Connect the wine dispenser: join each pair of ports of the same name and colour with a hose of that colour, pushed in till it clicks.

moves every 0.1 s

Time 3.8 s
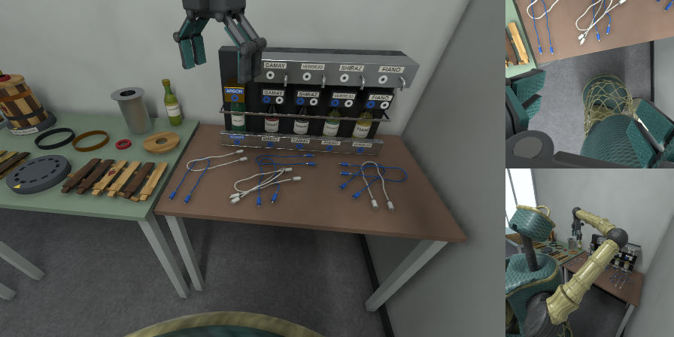C541 R486531351500600500582501443112e590496295 E534541

hold
R500498500
R500493500e500493500
R500486500e500485500
R499480500e500480500
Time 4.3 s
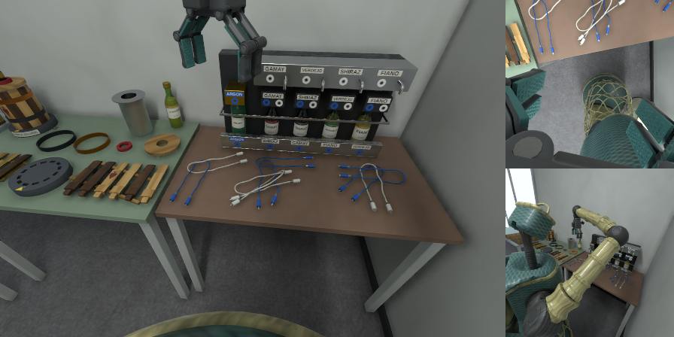C541 R486531351500600500582501443112e590497295 E534541

R499475499e499478499
R500475500e499478499
R500477500e500479500
R500479500e500479500
R500480500e500479500
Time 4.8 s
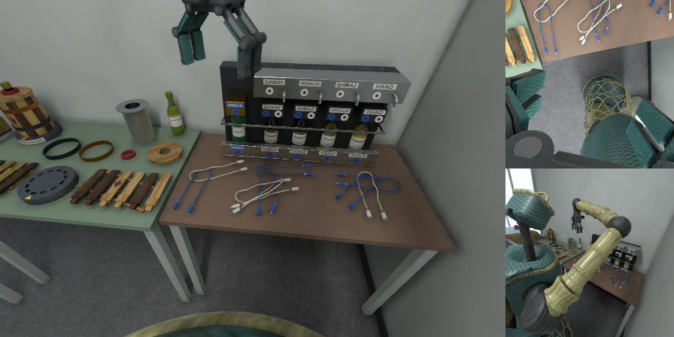C541 R486529351500600500582501443112e589496295 E534541

R500480500e501480500
R500479500e500479500
R500479500e500479500
R500480500e500479500
R500480500e500480500
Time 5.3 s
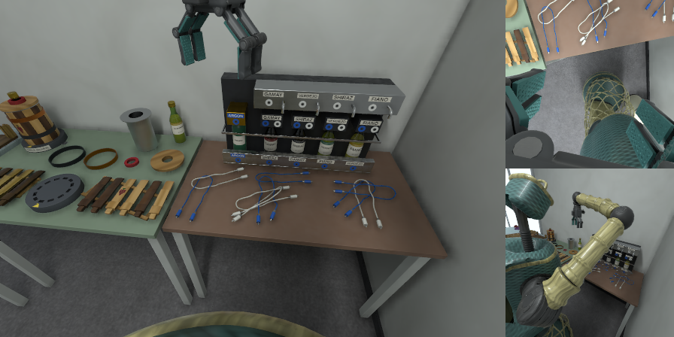C541 R486530351500600500582501443112e590496295 E534541

R500480500e500480500
R500483499e501481501
R500490499e502486501
R500497500
hold
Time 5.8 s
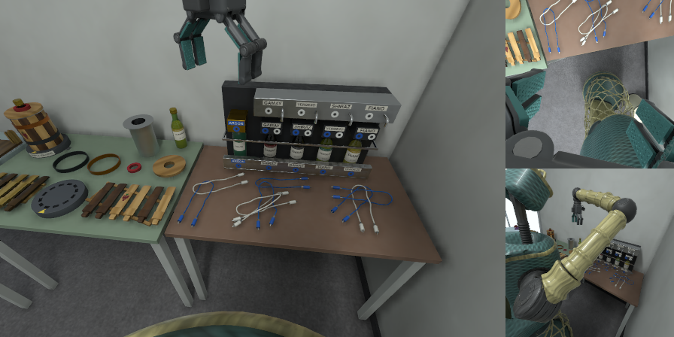C541 R486531351500600501582501443112e590496295 E534541

hold
hold
hold
B498500500
B488500500
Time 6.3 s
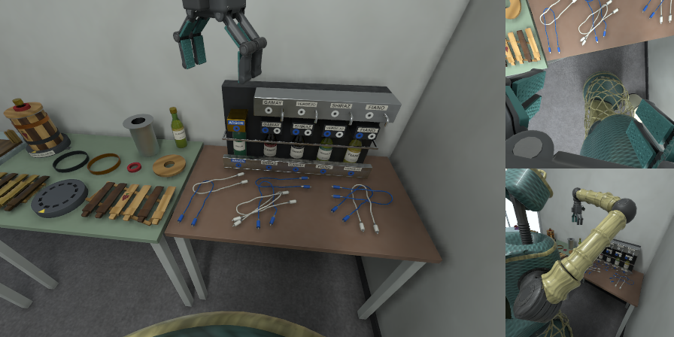C541 R486531351499600500582501443112e590496295 E534541

B474500500
B461500500
B451500500
B444500501
B443500501
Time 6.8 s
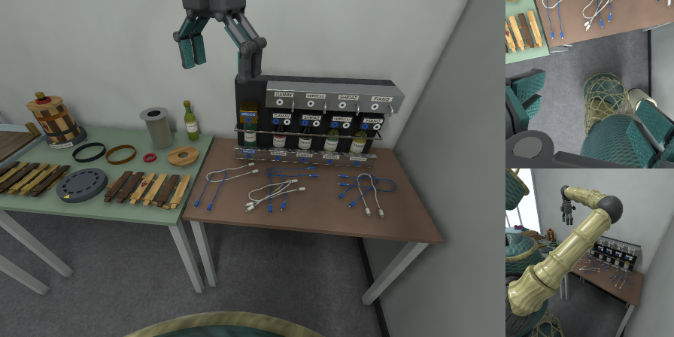C541 R486531351500600500582501443112e592496298 E534541

B446500500
B452500500
B462500500
B477500500
B491500501
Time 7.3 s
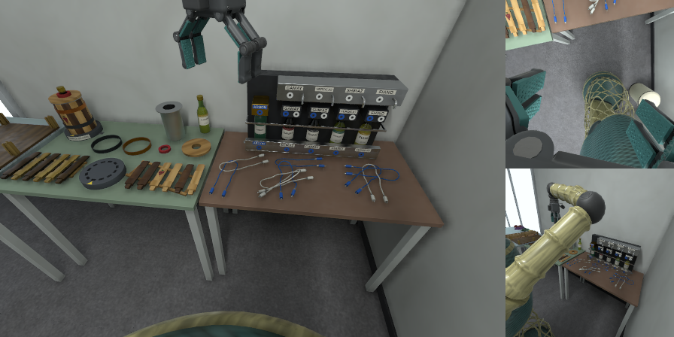C541 R486531351500600501582501443112e591496296 E534541

B500500507
B504500516
B506500527
R497500499 B509500537
B511500545
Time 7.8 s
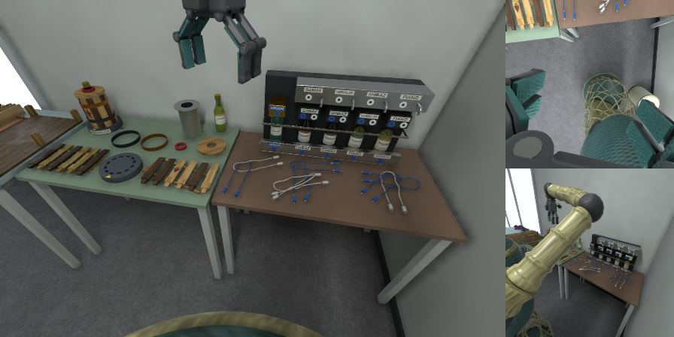C541 R486531351500600501582501443112e591496293 E534541

R500501502 B512500553
B514501561
R498499499 B515501568
R498500501 B516501572
B517501575
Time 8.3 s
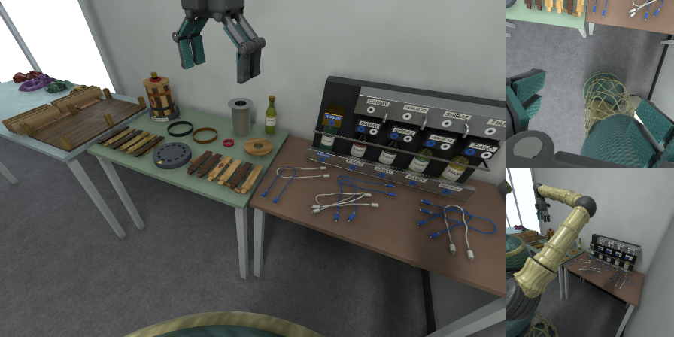C541 R485531351500600500582501443112e591496292 E534541

B518501578
B518501580
B518501580
B517501578
B517501575
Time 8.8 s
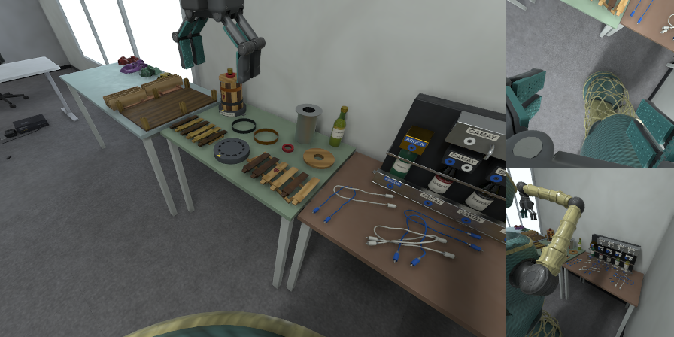C541 R485531351500600500582500443112e591496292 E534541

B516501570
B515501566
B513501559
B511501551
B510501542
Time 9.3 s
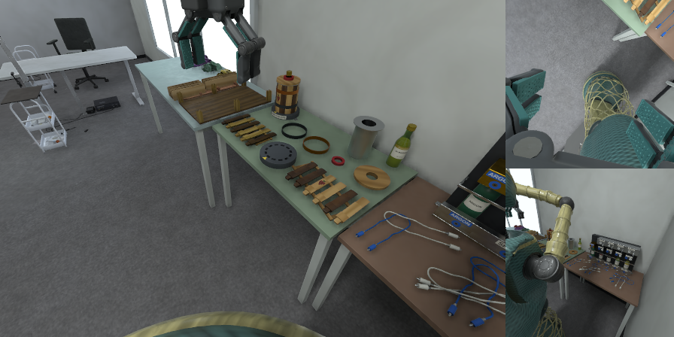C541 R485531351500600500582500443112e590496293 E534541

R501499499 B508500533
B505500523
B503500514
R500499498
R501500499
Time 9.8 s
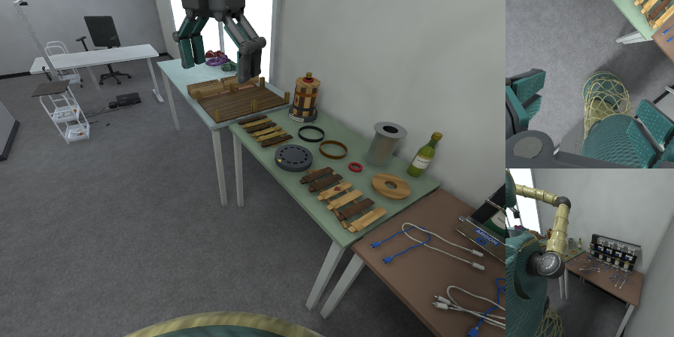C541 R486531351500600500582500443112e590496295 E534541

hold
R500500500
hold
hold
hold
hold
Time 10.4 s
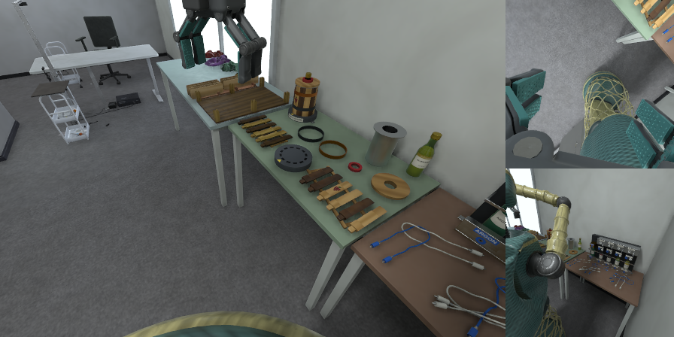C541 R486531351500600501582501443112e590496295 E534541

E489499
E466498
E434496
E402494
E375493
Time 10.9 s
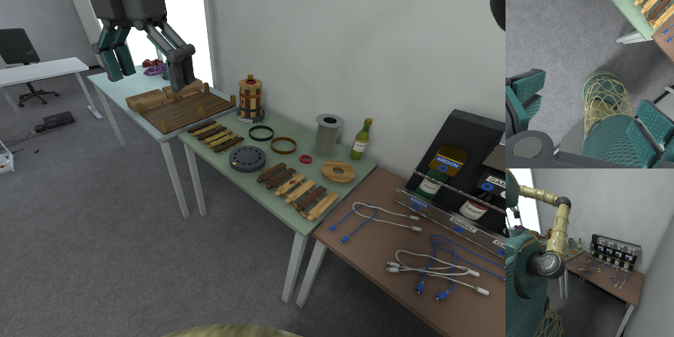C540 R450531342499600500595501470112e566496319 E517540

E356492
E348491
E350491
E362492
E385493
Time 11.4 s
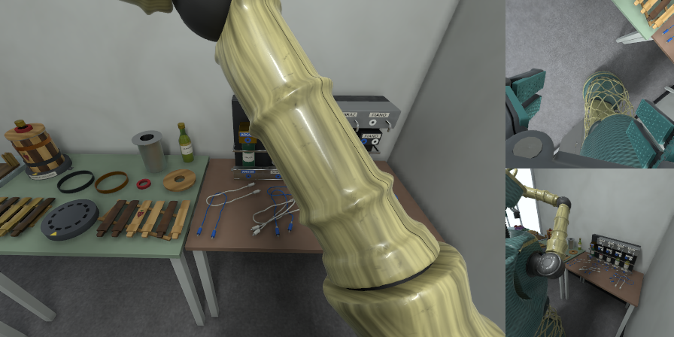C537 R383532272499600500588501547112e481497338 E472538

E415495
E449497
hold
hold
hold
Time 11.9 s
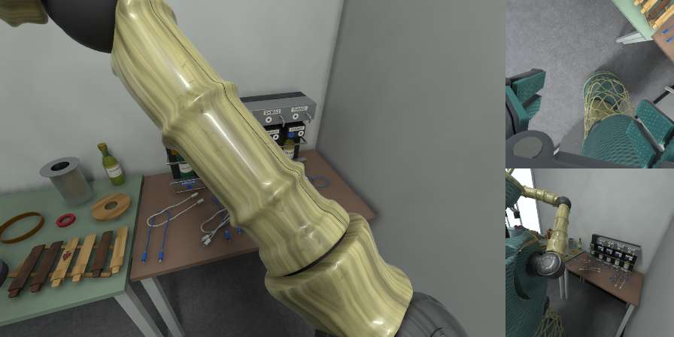C537 R376533244499600500575501566112e455498331 E458537

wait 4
R499500500
R497501501500502501500
R495502502500504503500
R492503504501505505500
R489504505501507506500
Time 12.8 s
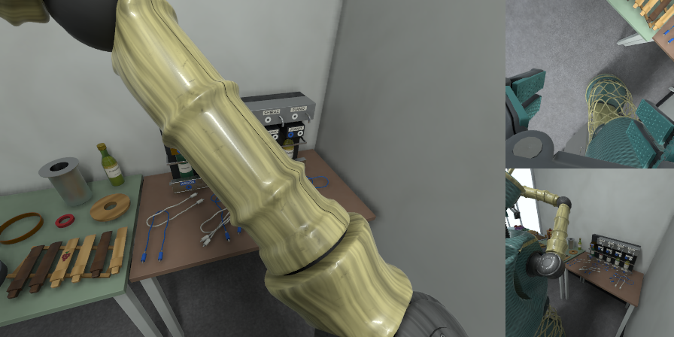C537 R374534245495600500578503562112e456497331 E458537

R486505506500508508500e503500504
R483506508500509510500e504501506
R480506510500511511500e505499505
R479505511500512512500e506498505
R476504512499513514500e508497506
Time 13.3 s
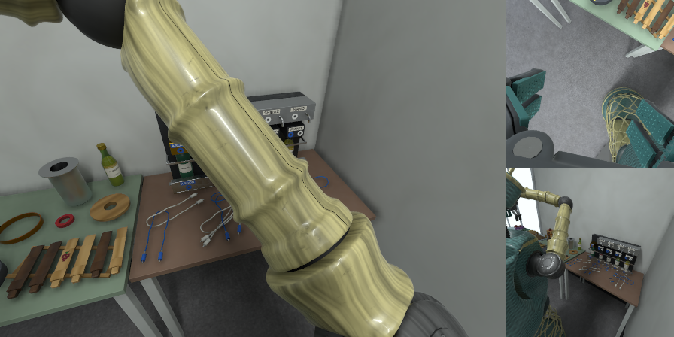C537 R364537249478597503587518547112e458497333 E458537

R474503514498514516500e509497507
R473502515498513518500e510497508
R472501516497513519500
R472498517495513519500
R473497516494511520500
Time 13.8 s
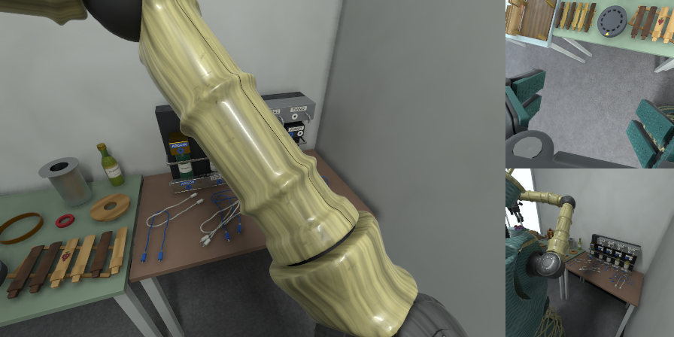C537 R349538258449586507585548522112e463495337 E458537

R473495516493510521500e513497509
R475493515492508522500e514495509
R478491512491506522500e514496510
R481491510490504521500e515497510
R485492509489501519500e516498510
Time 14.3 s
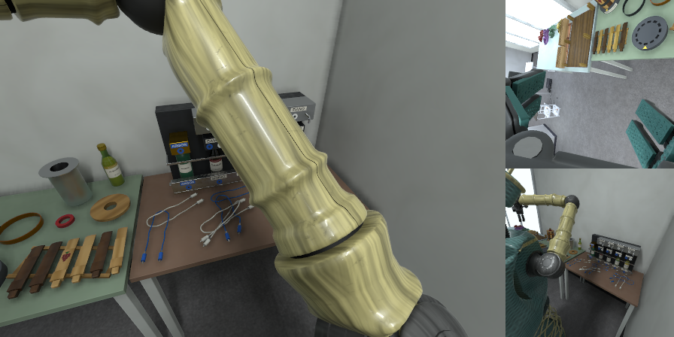C537 R336534265421561505561579501112e470494342 E458537

R489493506488498518500e516498511
R494495504487496516500e517497512
R500499503487494514500e519497512
R506504505487492511500e522497513
R512513510488490507500e525497514
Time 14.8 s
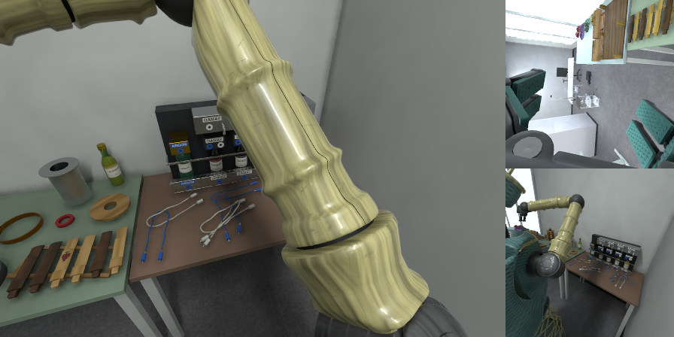C537 R334533268408536487538591484112e480492348 E458537

R519523521488490502500e530496516
R528535536489491497500e538495518
R536544551490493492500e544494517
R542549561491496488500e548494516
R547551563491498486500e548493512
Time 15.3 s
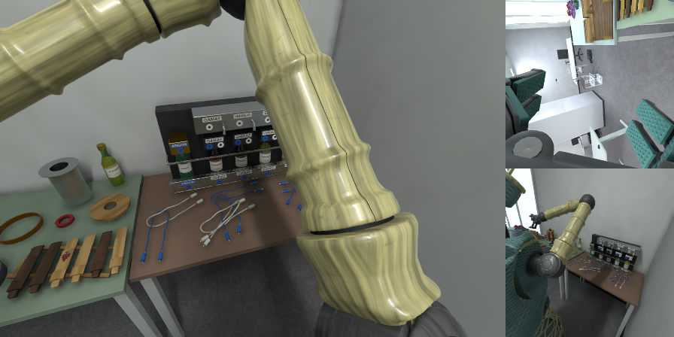C537 R350552289414538467547584472112e501491358 E458537

R551552560491499485500e546492508
R554554557492501484500e541493506
R554557555494502483500e534494503
R551561552496502481500e524495500
R547564551498503480500e513495497
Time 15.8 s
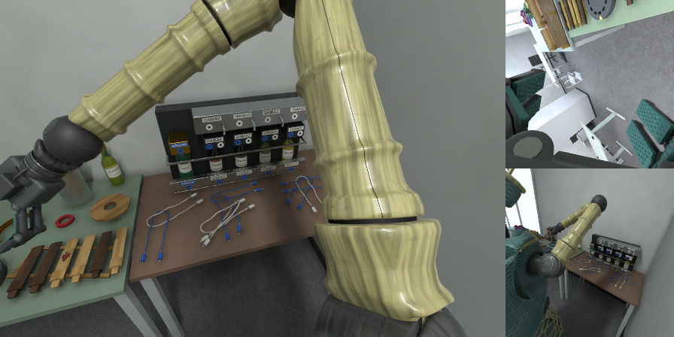C537 R379583320427556461568562461112e522491364 E458537

R545566552501504480500e503493495
R544564551504505481500e496492493
R543559550506505481500e491492492
R543554549507505481500e488493491
R544549548508505482500e487493491
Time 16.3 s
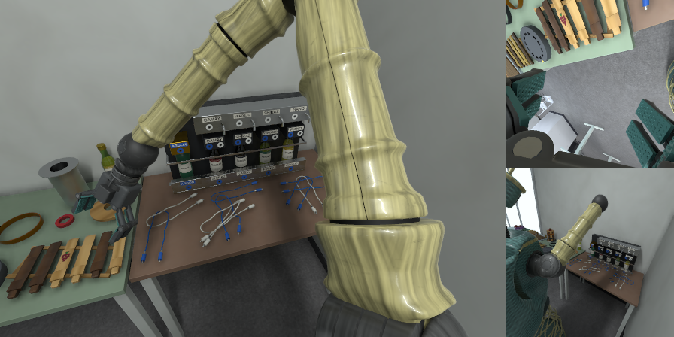C537 R404617347448579469582537457112e522490364 E458537

R546544546508505483500e487493491
R548538545507505484500e487493492
R548533543507505484500e487494492
R546528540508505485500e487495492
R544524537508504486500e488495493
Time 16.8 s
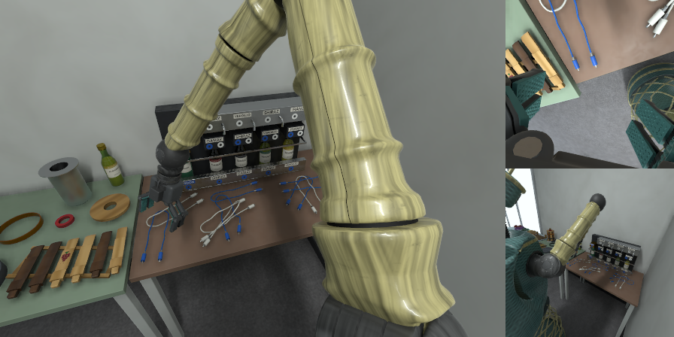C537 R430637370471594483586518452112e519489362 E458537

R543519534507504487500e488495493
R540515532507504488500e489496493
R536512528506504489500e490496494
R532509524505503491500e490497495
R528506521505502492500e491497495
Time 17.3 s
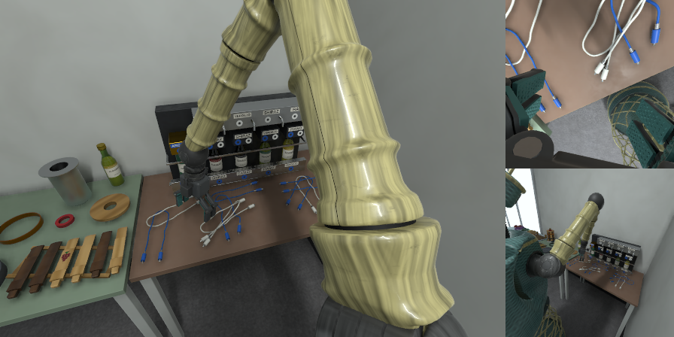C537 R452646386490599494585505447112e516488361 E458537

R524504518505502493500e492497496
R520503515504502494500e493498496
R514502511503501496500e494499497
R509501507502501497500e495499498
R504500503
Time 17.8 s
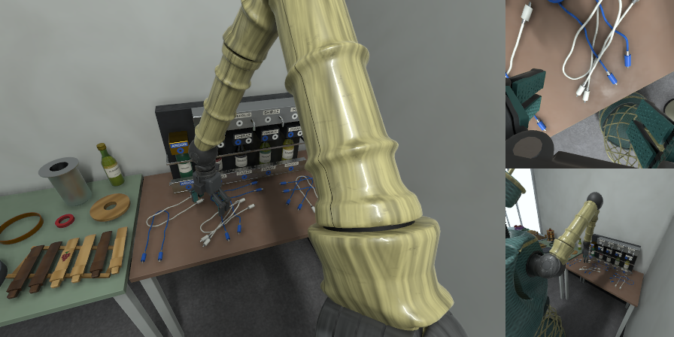C537 R462648393499600499583500445112e515487359 E458537

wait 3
R500499500
hold
hold
R499499500
hold
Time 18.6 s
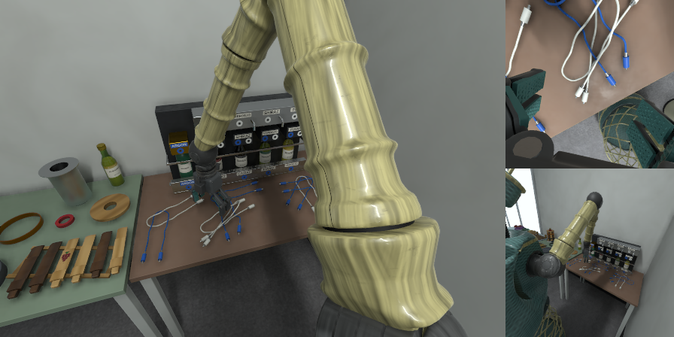C537 R463648394500600500583500444112e514487359 E458537

hold
R502507506500501500460
R506513512500504500460
R519510516500512499460
R533502517501521499460
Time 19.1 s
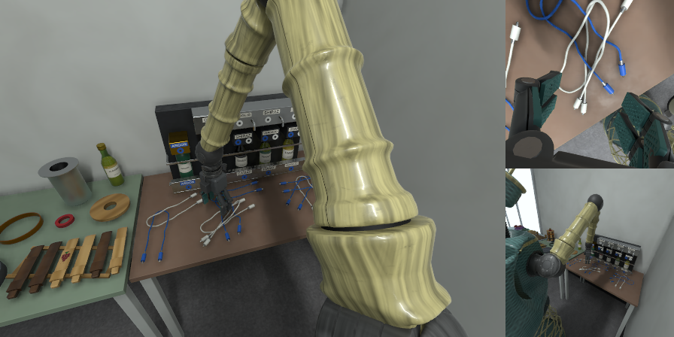C537 R469652399501600500575499434075e514490361 E458537

R537494514501529500460e511492495
R534491512501534500462e508490492
R531491513501536499500e501490490
R530492513501537498500e498491490
R532491512500538498500e498492492
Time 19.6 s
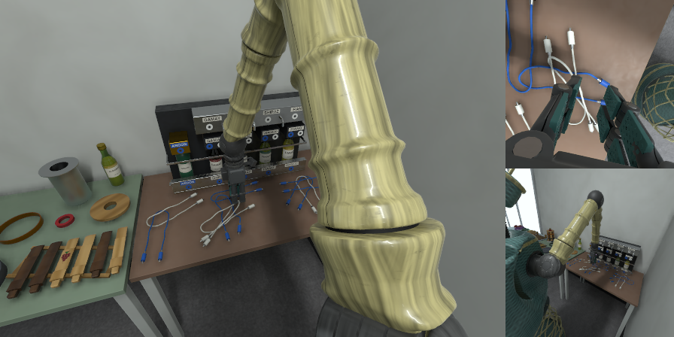C537 R487647406502600500518500402034e518485358 E458537

R534491513500538498500e498493493
R534491514501537498500e499495494
R535492514500537498500
R537493514500537499500
R538495514500537499500
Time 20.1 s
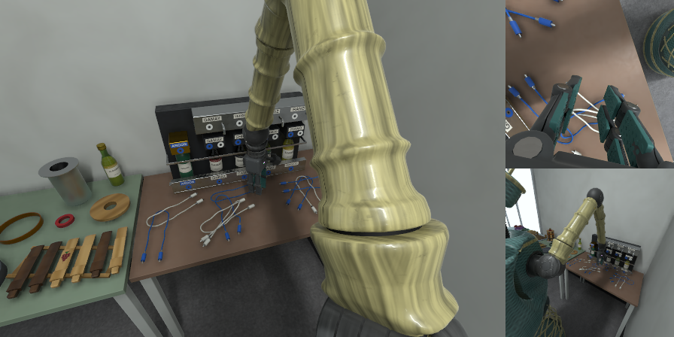C537 R507643414503600498449500414034e519482355 E458537

R540497514500537498500e501503504
R540500515499537498500
R540504517499537499500e498510510
R540508517499538499500e487516512
R537513518500538499500e472523515
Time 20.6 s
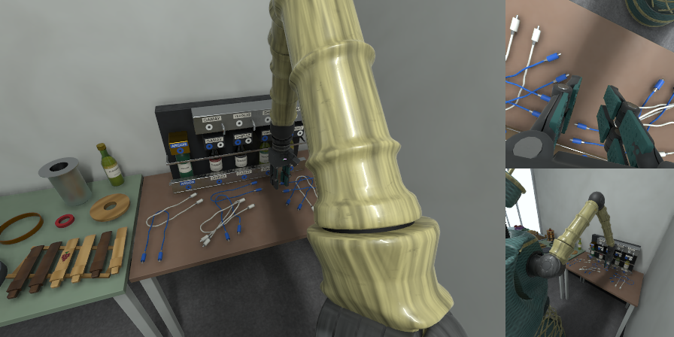C537 R529645423501600493405499470034e518487360 E458537

R532518519500537499500e466531520
R527524520499536499500e462540524
R523529520499535500500e456551525
R515534521500530500500e465553524
R508536521501524499500e477550522
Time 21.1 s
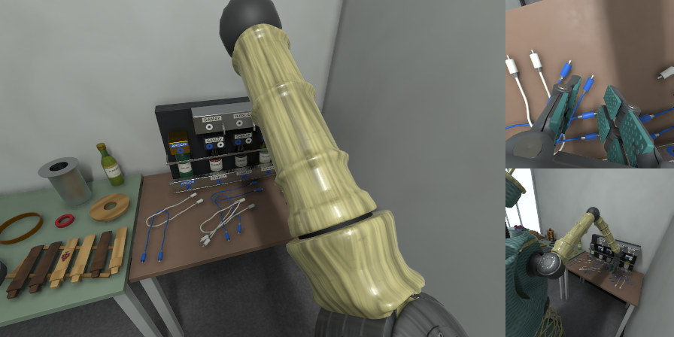C537 R541661434497600491405500532034e499510372 E458537

R503530516501515500500e482542517
R499523511501506500500
R497514507
R498507503
R499502501500500500500
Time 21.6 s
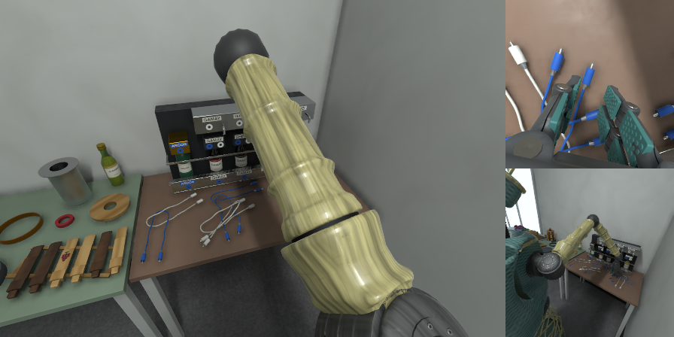C537 R541670440496600492409500541034e494524378 E458537

hold
hold
hold
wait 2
R503505499501501500500
R506511498501502500500
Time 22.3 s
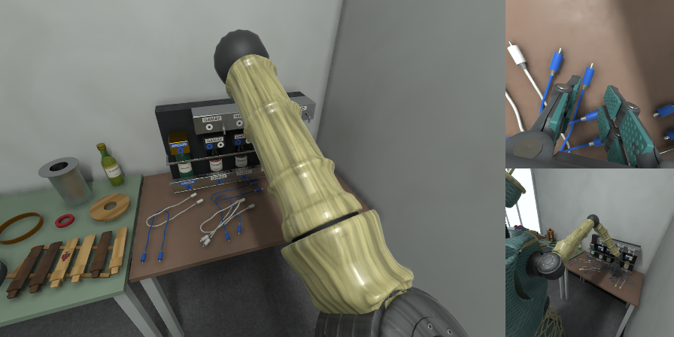C537 R542671440497600493409500542034e494525379 E458537

R506518498501503500500
R504522499501503499500
R502521498501502499500
R500515499
R500509499501500500500
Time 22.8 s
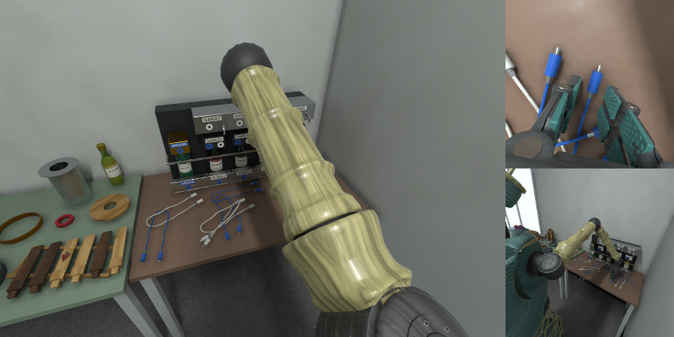C537 R544682439497600494411500545034e497532382 E458537

R500504499
hold
hold
R500501500
R500503500
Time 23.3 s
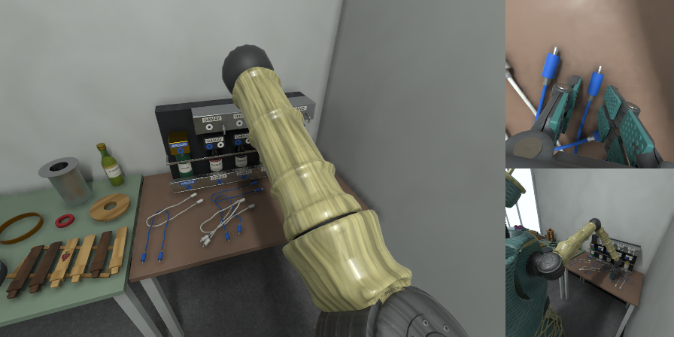C537 R544683439497600495411500545034e497532383 E458537

hold
hold
R500503500500500500490
R500503500500500500490
R500503500499500500490
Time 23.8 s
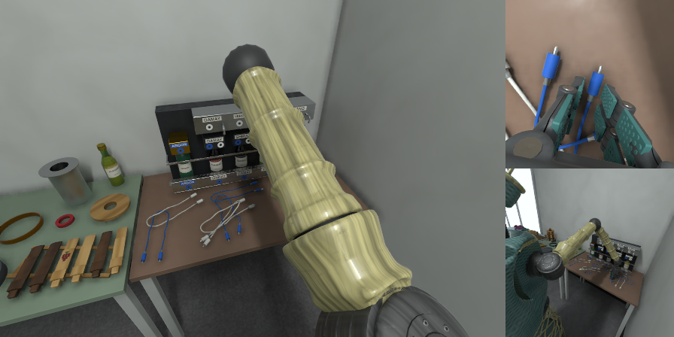C537 R544683439497600495411499545025e497532383 E458537

R500503500499500500474
hold
hold
hold
hold
R501497499
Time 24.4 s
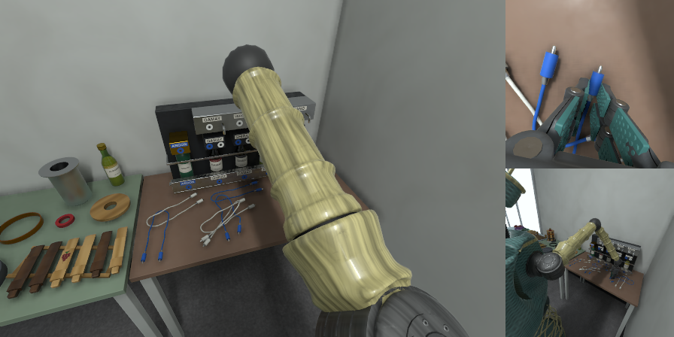C537 R543683439497600495411499545013e497532383 E458537

R501487499
R496473503500497500500
R488461507500493500500
R479458513501485499500
R471464520502476499500
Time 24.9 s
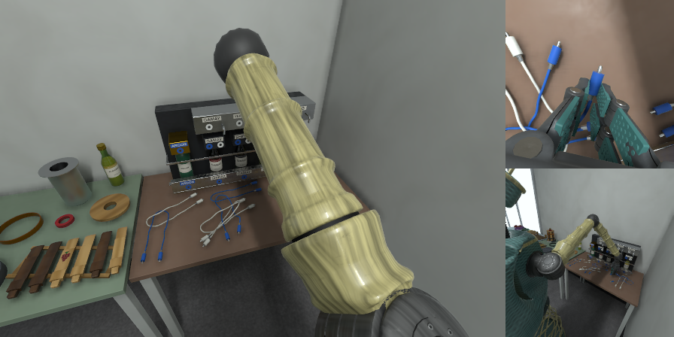C537 R539668443498600495406500534013e493523378 E458537

R469469522502470499500
R475472521502466500500
R484472517502464501500
R494472513503463501500
R501472509503463501500
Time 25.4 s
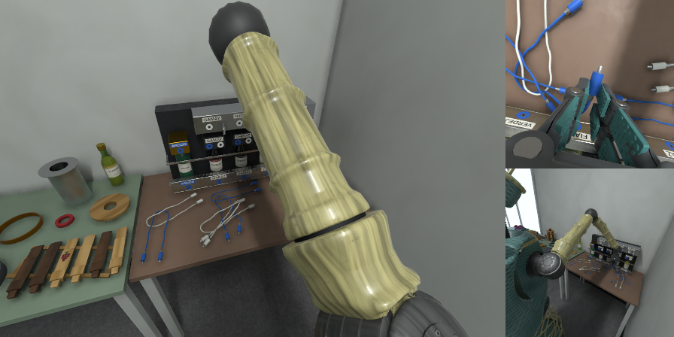C537 R528653453500600499404500471013e495512372 E458537

R504472506502464501500
R507473503502464502500
R510473502502464502500
R513473500502464502500
R514474499501463502500
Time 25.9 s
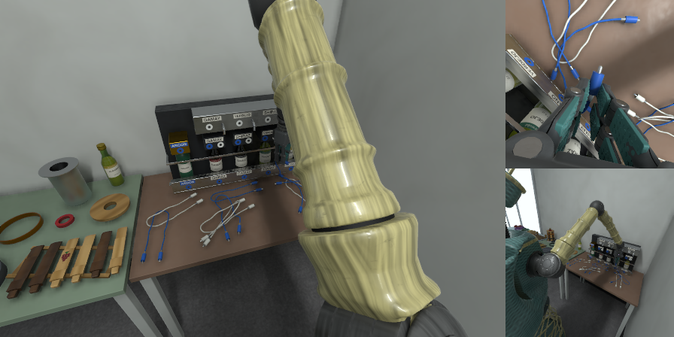C537 R533638455496600503445500416013e514497368 E458537

R515475498500463503500
R517475497500464503500
R519474496500464503500
R519474496500463503500
R519473496499463502500
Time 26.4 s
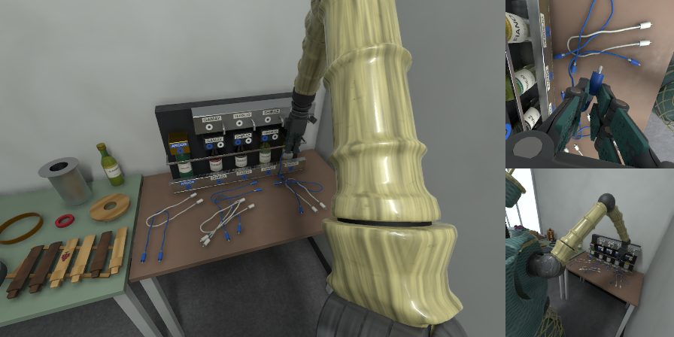C537 R542624453489599499513500401013e540488363 E458537

R519473497499464502500e544494491
R519472497498464502500
R521472497498464502500
R521471498498463502500
R520471498497463502500
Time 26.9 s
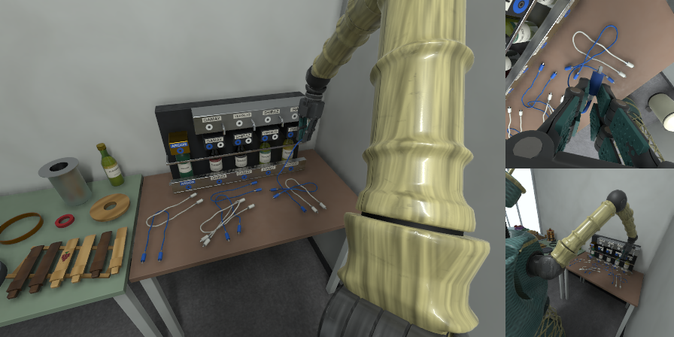C537 R553609452489599489574500432013e562486357 E458537

R520471499497464501500
R520471500497464500500e525504495
R520470501497463500500
R520469502497463500500
R521466503497465500500
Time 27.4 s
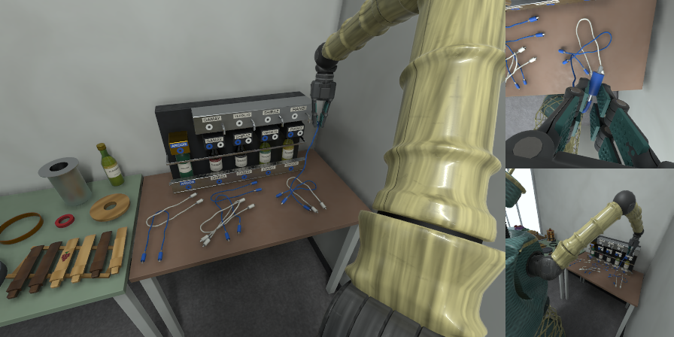C537 R565593452499598480600500496014e575488354 E458537

R521460504497466499500e497494496
R520457504497471499500e490490495
R516456503498479499500e483488494
R512459501499487499500e486490495
R507467500500494499500
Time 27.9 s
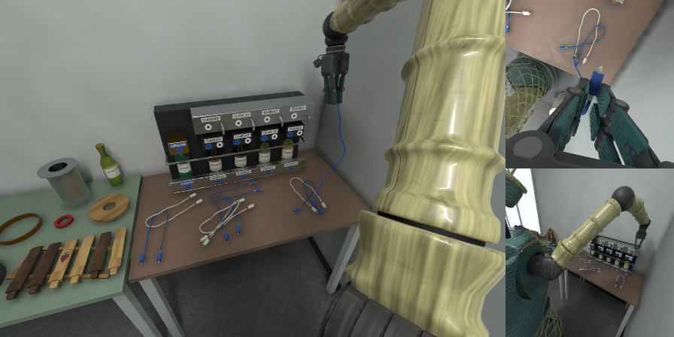C537 R575572454509597478591501541014e571483349 E458537

R504478499500498499500
R503488499
R502495501
hold
hold
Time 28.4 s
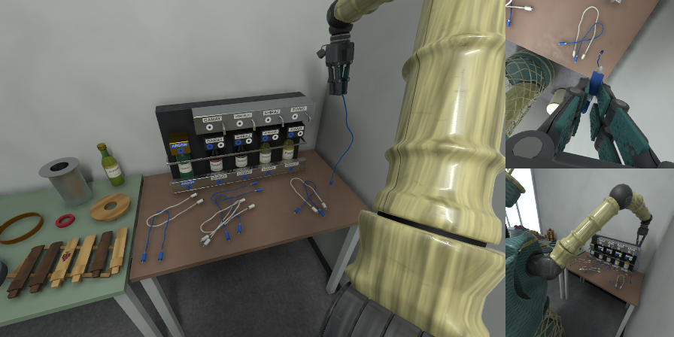C537 R578565455511597478590500543014e572482350 E458537

hold
R498498498
hold
hold
R496497496
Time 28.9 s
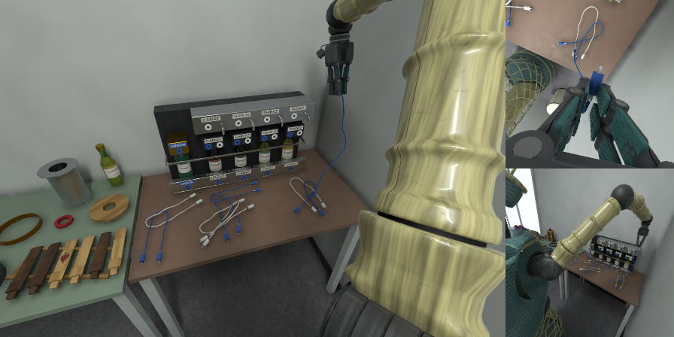C537 R577566454510597478590500543014e570482348 E458537

R496497495
R497497496
hold
hold
hold
